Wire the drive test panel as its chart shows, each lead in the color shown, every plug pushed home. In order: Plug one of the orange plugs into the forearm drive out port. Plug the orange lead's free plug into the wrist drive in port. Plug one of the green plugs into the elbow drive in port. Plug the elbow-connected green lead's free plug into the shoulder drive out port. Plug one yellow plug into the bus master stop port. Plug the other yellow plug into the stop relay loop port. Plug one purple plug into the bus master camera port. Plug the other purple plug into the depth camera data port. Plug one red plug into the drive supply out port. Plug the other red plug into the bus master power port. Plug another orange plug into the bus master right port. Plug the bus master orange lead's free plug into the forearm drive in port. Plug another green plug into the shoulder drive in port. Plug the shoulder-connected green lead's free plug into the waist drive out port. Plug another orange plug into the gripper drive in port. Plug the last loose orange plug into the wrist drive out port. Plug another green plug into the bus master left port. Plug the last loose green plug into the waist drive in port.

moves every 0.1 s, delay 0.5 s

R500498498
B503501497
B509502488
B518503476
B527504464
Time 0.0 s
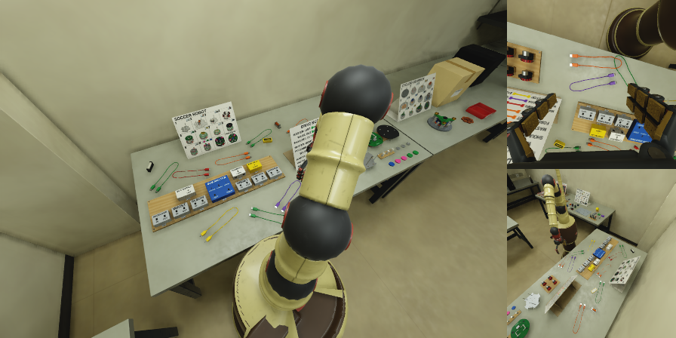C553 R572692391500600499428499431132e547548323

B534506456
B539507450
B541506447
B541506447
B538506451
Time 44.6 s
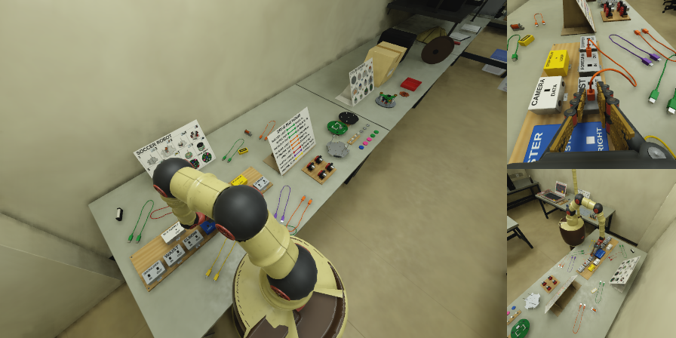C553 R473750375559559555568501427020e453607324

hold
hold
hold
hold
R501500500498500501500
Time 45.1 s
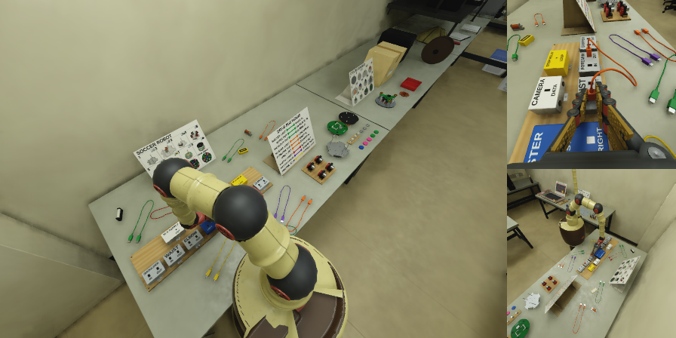C553 R473750375559559555568501427015e453607324

R501501501497500501500
R501503500
R501504500
R501506500
R501506500
R501506500
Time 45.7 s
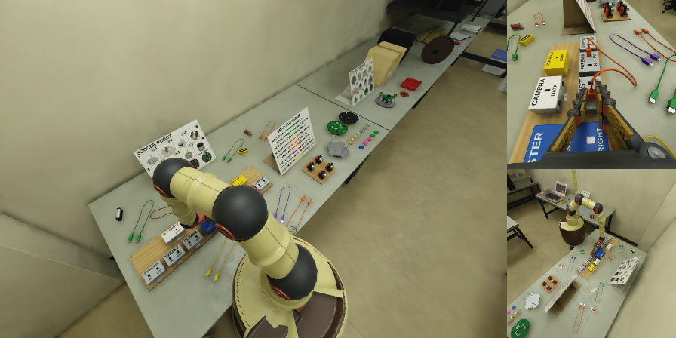C553 R473750376559560554568500427015e453606324

R502507500
hold
hold
R502503500
R502499500499500502516
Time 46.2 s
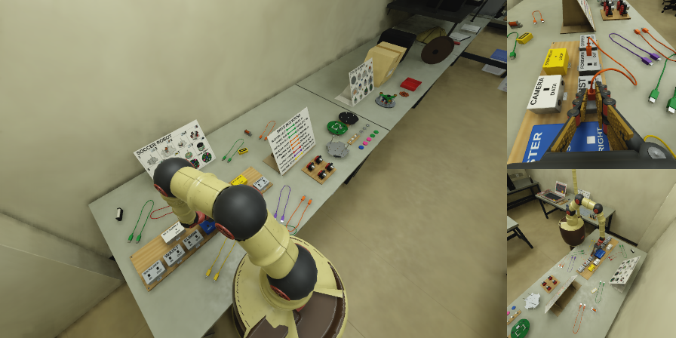C553 R472751376559560554568499427015e452608325

hold
R502498500
hold
hold
hold
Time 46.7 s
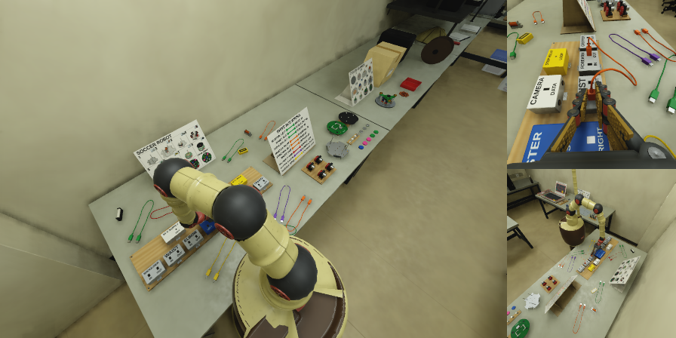C553 R472751376559560554568499427015e452607325

hold
hold
R500498499
R494490494
R487480488500499501500
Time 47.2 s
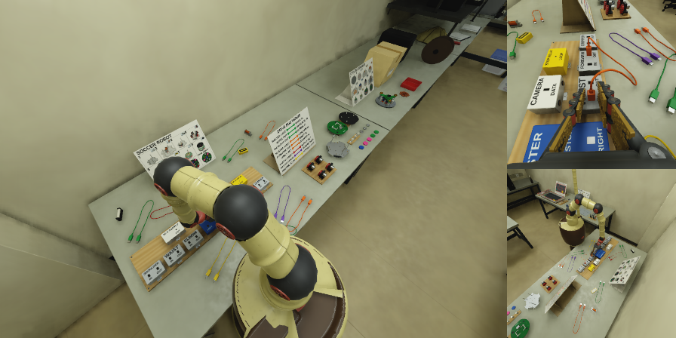C553 R473750376559561554568500427031e453607324

R481467483498499501500
R479458481496499502500
R477447484494497503500
R478441486492496504500
R477437490489495504500
R474439493488494505500
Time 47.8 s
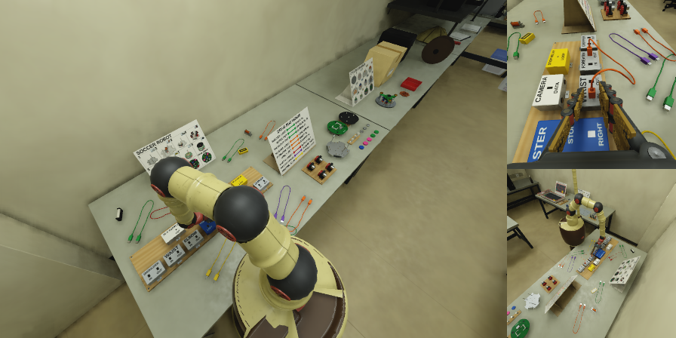C553 R469745372558561554569500427031e452599319

R463448493487493505500
R451461491486493506500
R441475489485493506500
R437485489485492506500
R436493488484492507500
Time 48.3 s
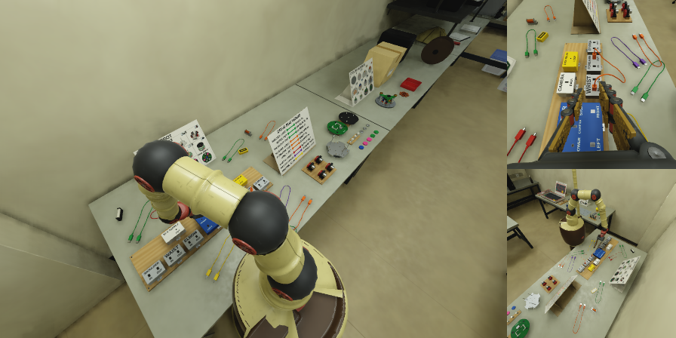C553 R454714364547573548575495434031e463569309

R436497488484492508500
R437499488484491508500
R438499488484491508500
R437499487483491509500
R436499487483491509500
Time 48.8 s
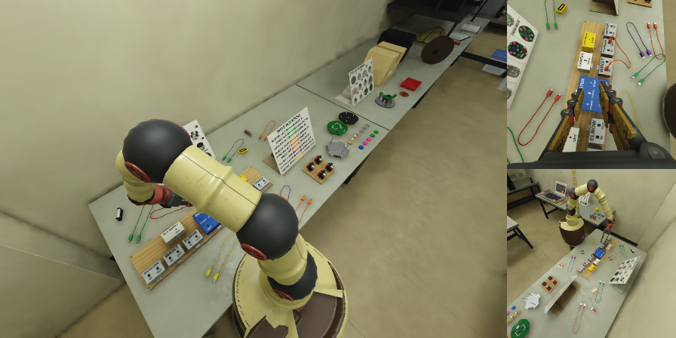C553 R424702358533588533584488448031e464561306

R437501488484491509500
R437506488484491509500
R440515488484491508500
R444526488485491508500
R454540490485492508500
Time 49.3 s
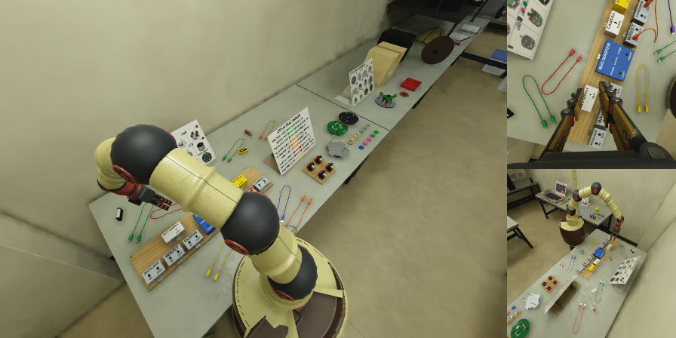C553 R394702352519597512592487463031e454569309

R465552492486493508500
R477561495487494508500
R486564497488494508500
R492561498490495507500
R494556498492496505500
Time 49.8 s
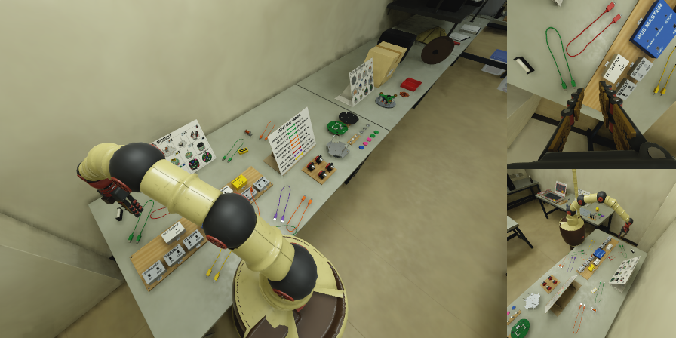C553 R363710345507599487598490482031e440592316

R496546499495498504500
R500537499497499503500
R501525500
R502516500
R502507500
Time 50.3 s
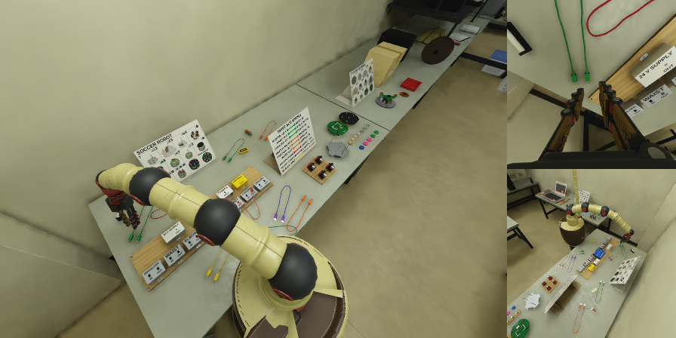C553 R352744342500594465600498495031e433626324

hold
hold
hold
hold
hold
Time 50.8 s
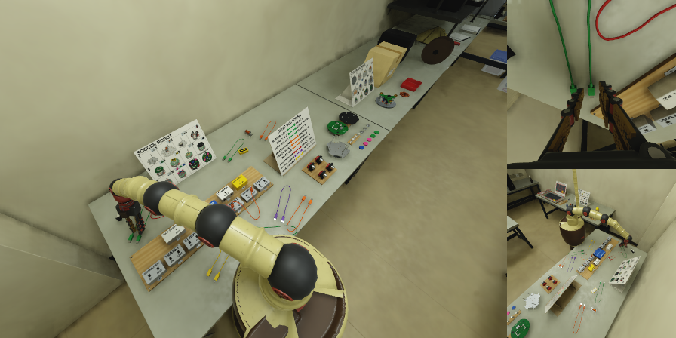C553 R351757342499593463600500496031e433639325

R503497498
hold
hold
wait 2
R502500498
R502502497501500500500
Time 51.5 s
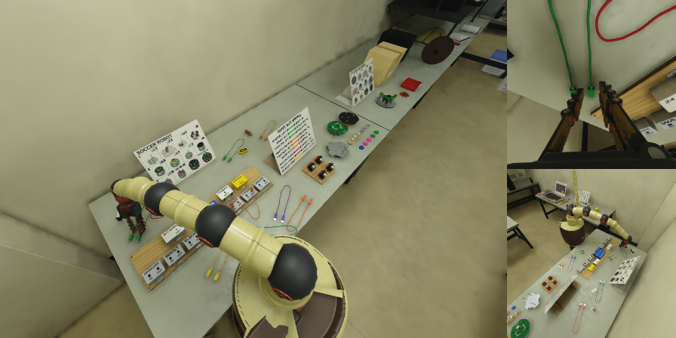C553 R351757342498593463600500496031e433638325

R502503496
R501502496
R501502496501500500500
R501502497
R502502496
R502503496501500501500
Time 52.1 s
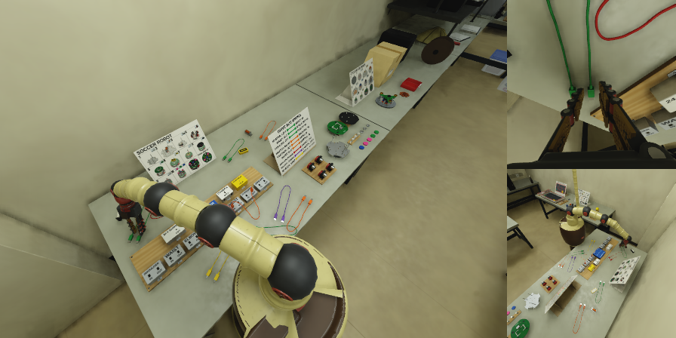C553 R351759341498593464600500496031e433639324

R502503496
R502502496
R501502496
R501502495
R502502495
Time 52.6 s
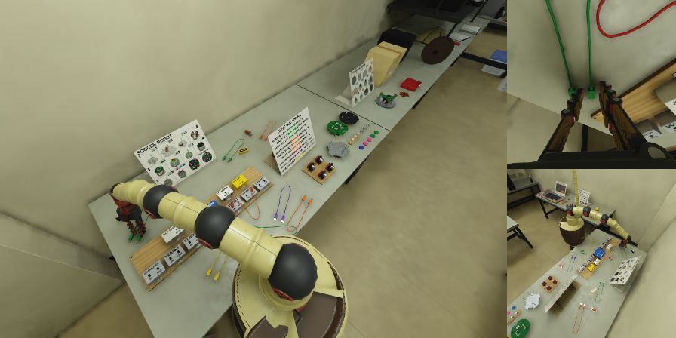C553 R351761340499594465600500496031e432640323

R503498500
hold
hold
hold
hold
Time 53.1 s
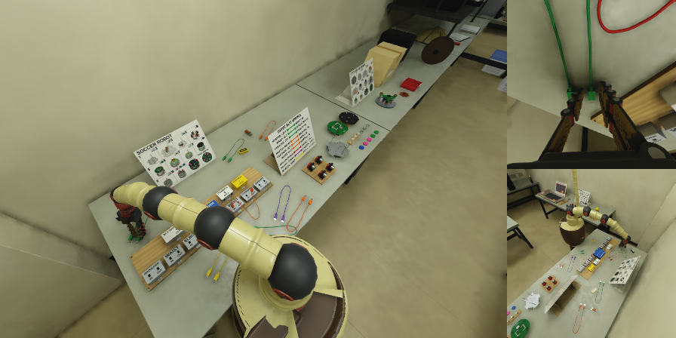C553 R350763338498594465600500496031e432641322

hold
R502497499500500500469
hold
hold
hold
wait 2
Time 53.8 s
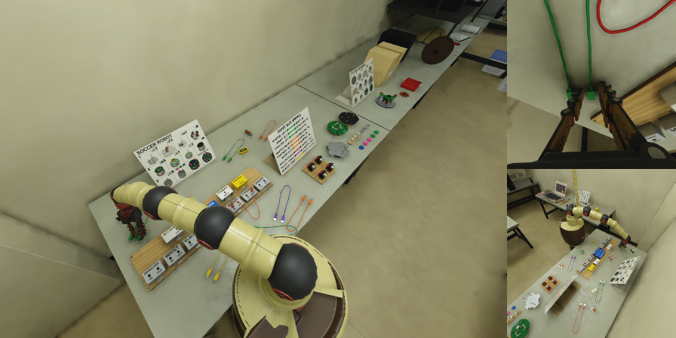C553 R351763338498594465600500496031e432641322

hold
R502498499
hold
hold
R502497499
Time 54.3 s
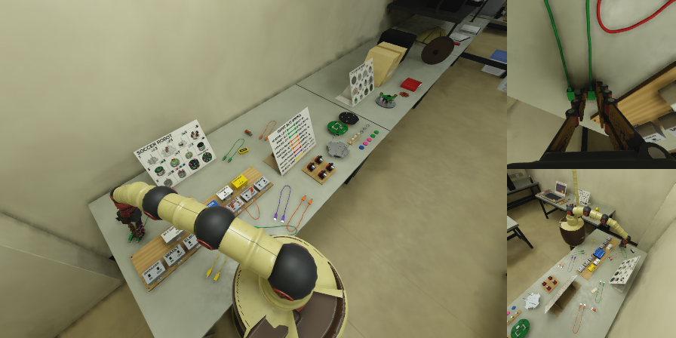C553 R351763338498594465600500496015e432641322

R502493499
R502488499
R502480500
R502477500
R502478500
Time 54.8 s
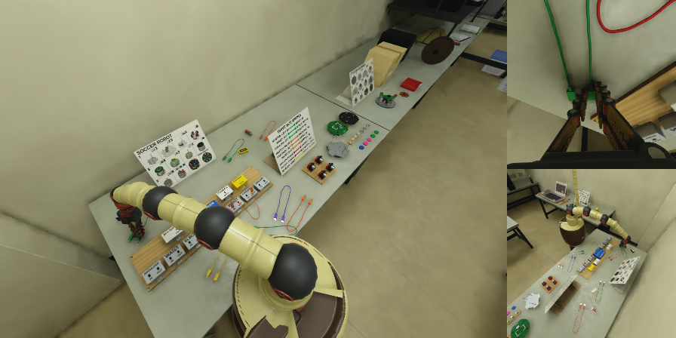C553 R351763338498594465600500496014e432641322

R502483499
R502490499
hold
hold
hold
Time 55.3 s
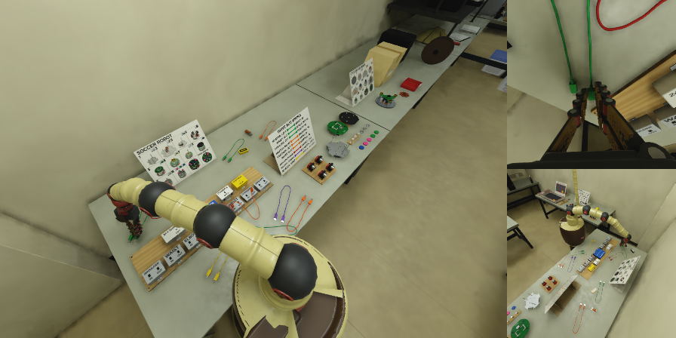C553 R351754338498594466600500496014e432632322

hold
R501483500501499500500
R499468501504497500500
R496458502511491501500
R496461502517486501500
R493465503520483501500
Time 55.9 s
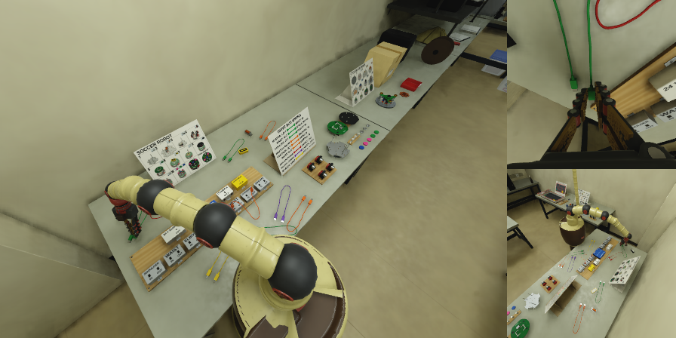C553 R351753338498594465600500496014e432631322

R491468504520482501500
R492472504520481501500
R492473505520480501500
R492474504519479502500
R491474504518479503500
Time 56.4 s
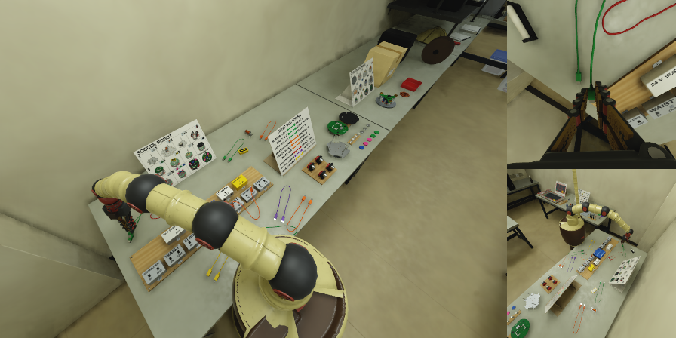C553 R348737339500598482599502510014e432613314

R493475504517479503500
R494475503517478504500
R495475503516478505500
R496474502515478507500
R498473501514478508500
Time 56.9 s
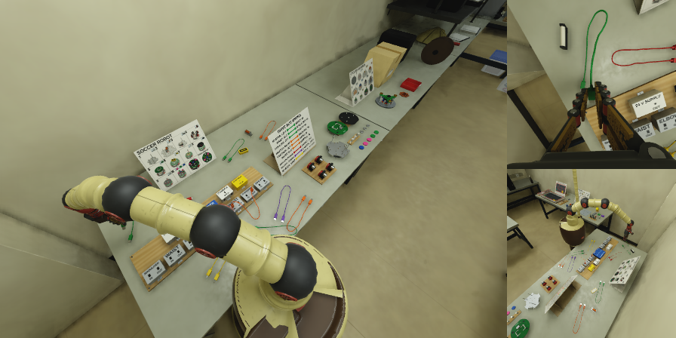C553 R343724342497599516590495544014e433599303

R500473499513477509500
R502472498511477511500
R504473497509478512500
R507476496506481511500
R508480496504484510500
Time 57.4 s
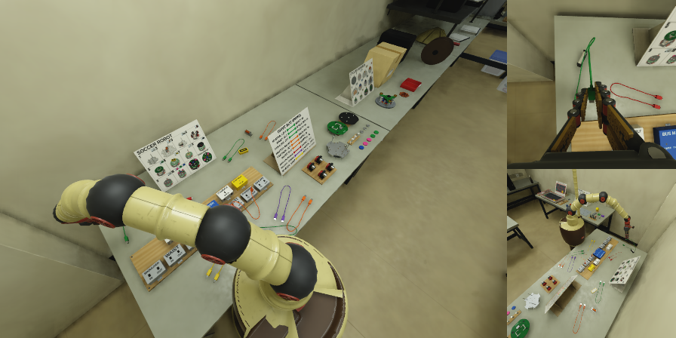C553 R340712344477589538567486573014e440585296

R507483496503485510500
R508485496502486510500
R510484496501486510500
R511484495500486510500
R512484494499486510500
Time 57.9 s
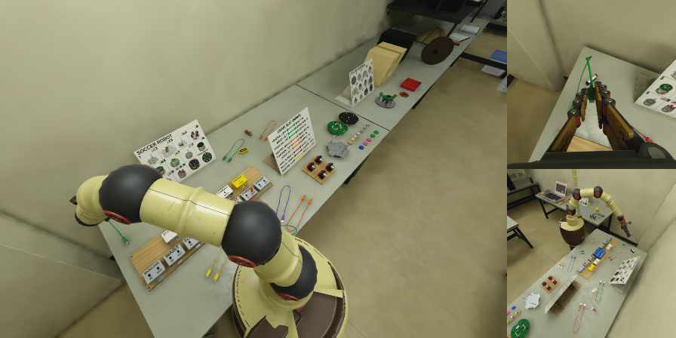C553 R340698343443574536536483592014e457578295

R511483495498486510500e526519503
R509480496498485511500
R508475496497483513500
R509470495495480514500
R510462495493478514500
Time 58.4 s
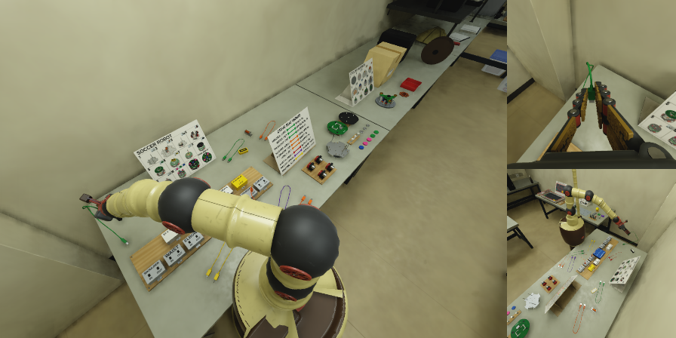C553 R343691341426563522517486597014e480592293

R511458495491478513500
R510450496493483509500
R508441497496490504500
R505436497
R504437498
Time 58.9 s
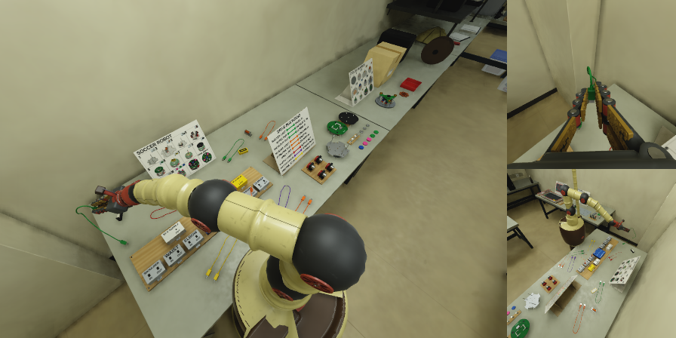C553 R347679338411545494489492599014e487591299

R502446500
R501455501
R500468502
R501476501
R502486500499500501500
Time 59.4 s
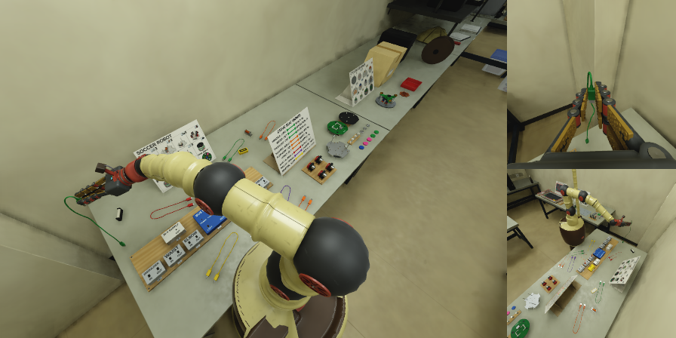C553 R350651335410535473470498595014e491579300

R502492499
hold
hold
hold
hold
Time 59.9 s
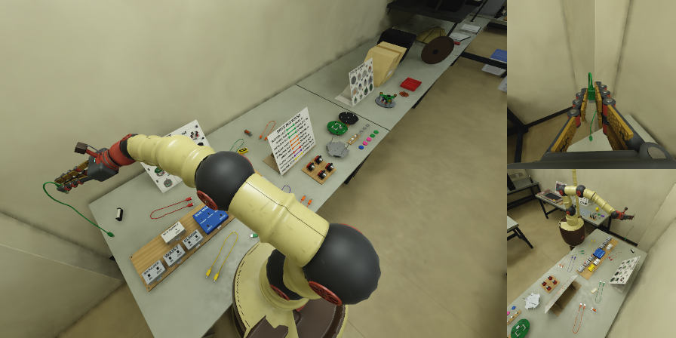C553 R350633336410535472470498595014e493572298

hold
hold
hold
hold
hold
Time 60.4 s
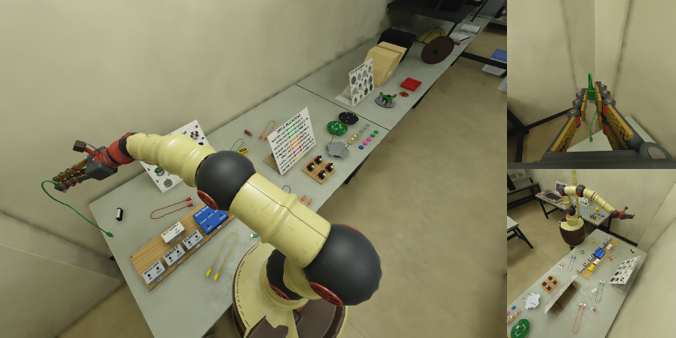C553 R350633336410534472470498595014e493572299

hold
hold
hold
R498498501
R494498501
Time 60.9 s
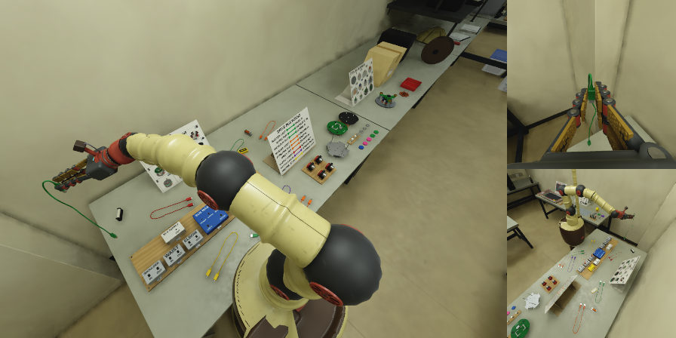C553 R350633336410534472470498595014e493572299

R492498502
R493498502
R493497502
R493499501
R493507501
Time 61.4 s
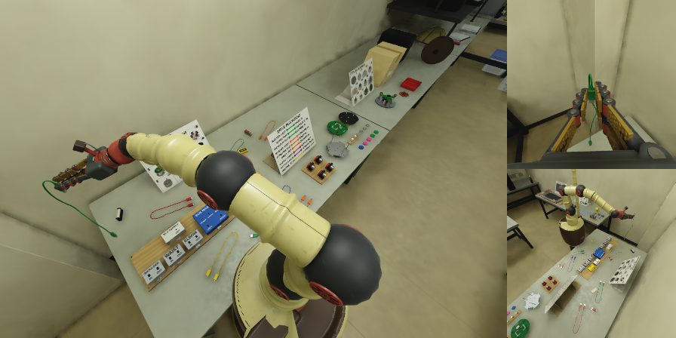C553 R349633336410534472470498595014e492573299

R493518502
R492529502
R492537502
R493540502
R495539502
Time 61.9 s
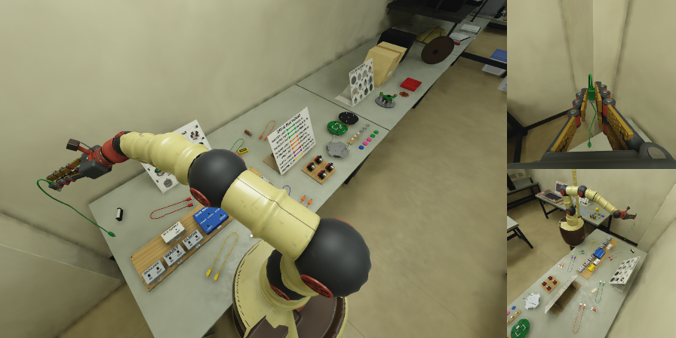C553 R344633337410534472470498595014e488574301

R505537500
R519537498
R537536497
R551534496500498500500
R557533495500496500500
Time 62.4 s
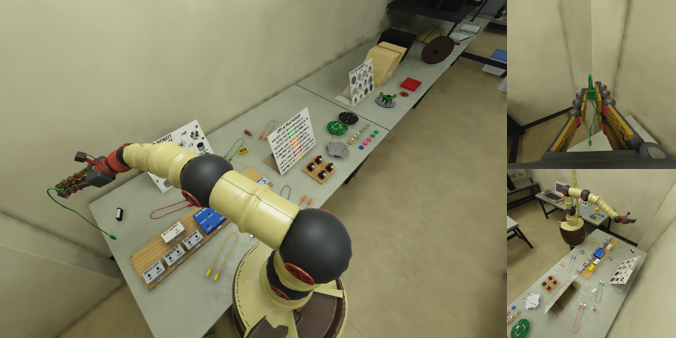C553 R339651338410534472469499595014e481584305

R557534495500494500500
R555536495500492500500
R554537495500491500500
R554539495500491499500
R554539494499491499500
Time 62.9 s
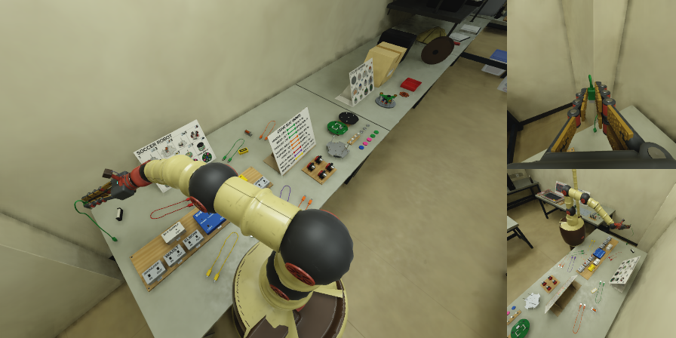C553 R357673337411534471468498595014e488589305

R553539493499490500500
R553540493500490500500
R552541494500490500500
R550542494500490499500
R548545494500490499500
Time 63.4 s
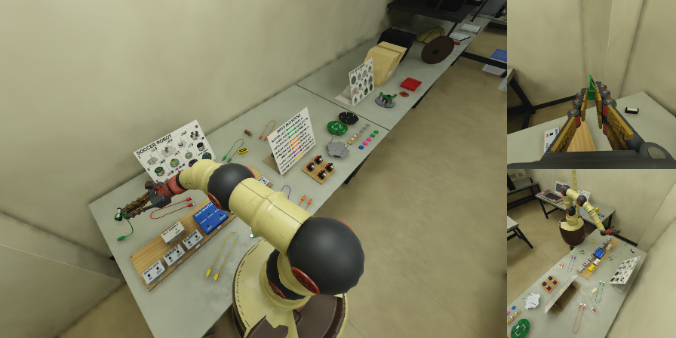C553 R382691334415534460457498590014e494594310

R544548494500491500500
R537548495500491500500
R529546497500492499500
R519540499501494499500
R513533498501495499500
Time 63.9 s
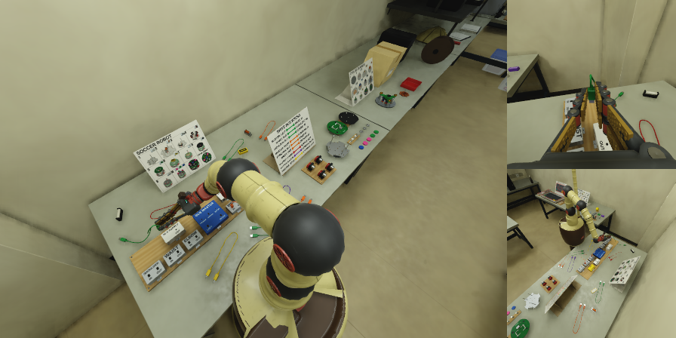C553 R408713331423534446443498582014e496604321

R507523499
R505515498
R502506499
hold
hold
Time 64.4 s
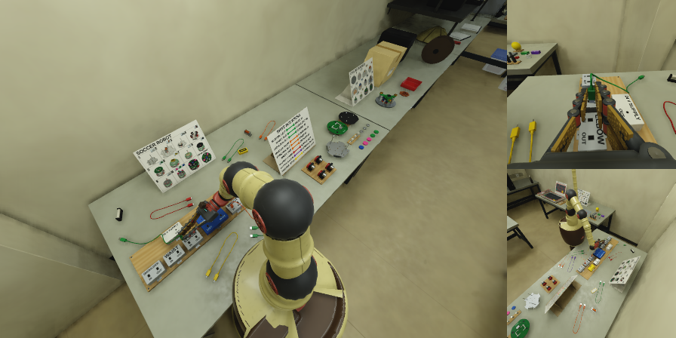C553 R424738329431533436431498573014e496622331

hold
hold
hold
Re486493522
R500499500
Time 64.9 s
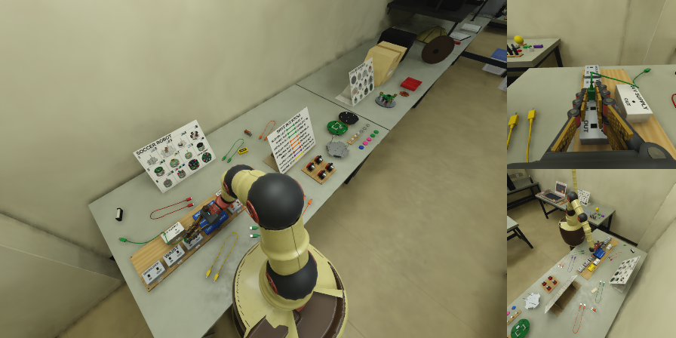C553 R425743329432534435431498572014e495625333

hold
hold
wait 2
R502500500
R503502502
R503503502e497506507
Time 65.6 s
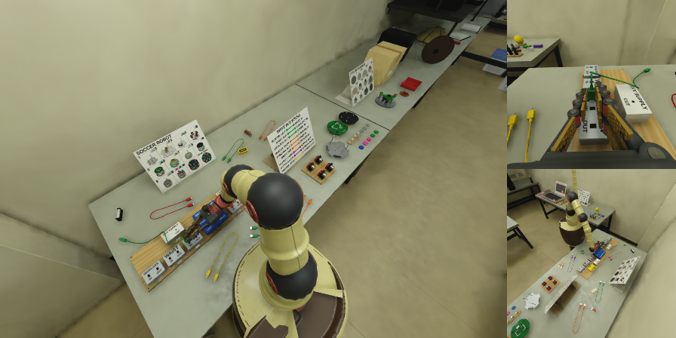C553 R425743329432534435431498572014e495626333

R503503502e497505508
R503503502e497504508
R503503502501500501500e498505507
R502503500e497504507
R500502499
R499502498
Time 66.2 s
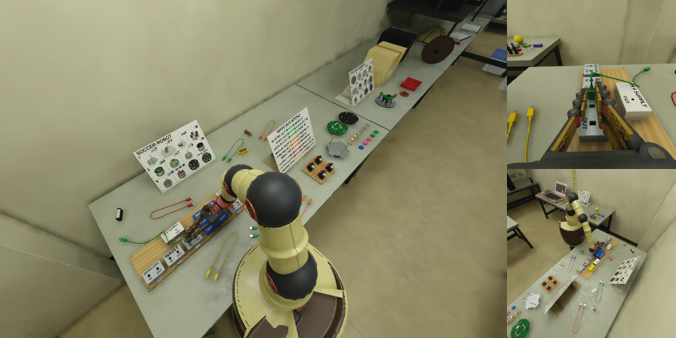C553 R425745330432534435431498572014e495627335

R499502498
R499501498
R499500498
R500501499
R501503500
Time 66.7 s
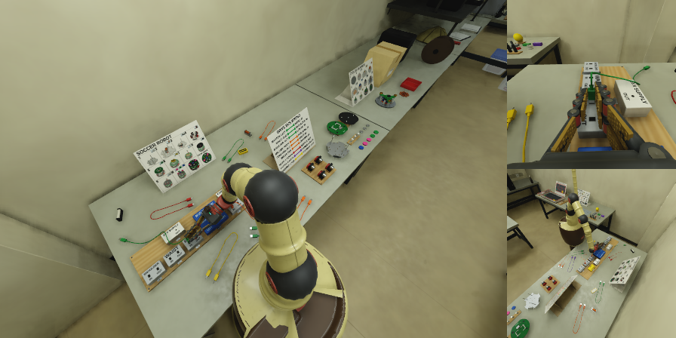C553 R426748330432534435431497572014e494629337

R501504500
R501504500501501499500
R501504499
R501504499502500498500
R501505499
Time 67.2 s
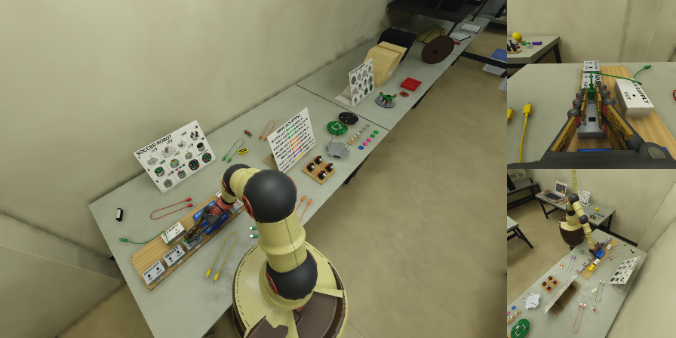C553 R425749330432534435431497572014e494630337

R500507499502500498500
R500508498
R500508498
R500506498501500498500
hold
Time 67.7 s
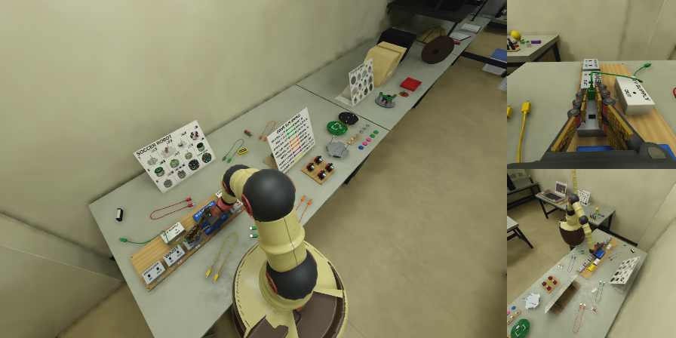C553 R425751330432535436431497572014e493631337

R500506497
hold
Re495496505
R500503497
R500499497502501498517
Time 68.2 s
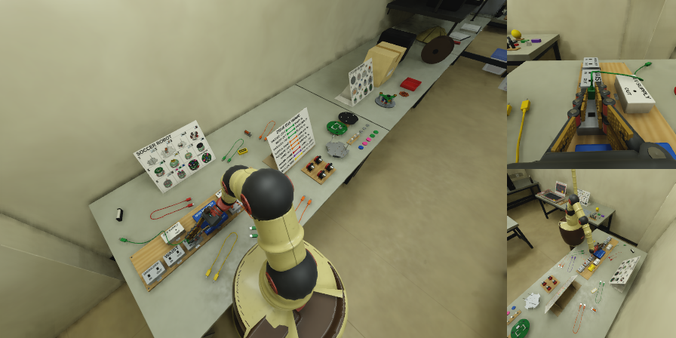C553 R424752331432535436431497572014e492632338

R500498497
hold
hold
hold
hold
R501498499
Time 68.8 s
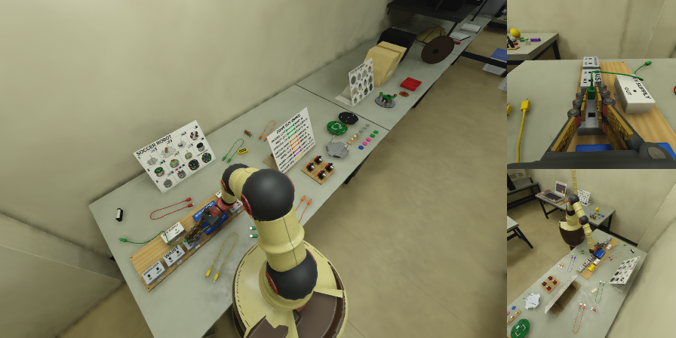C553 R425752330432537437431497573014e493630337

R507493505
R515486512
R520476519498501497500
R521468521495503494500
R515461519492507489500
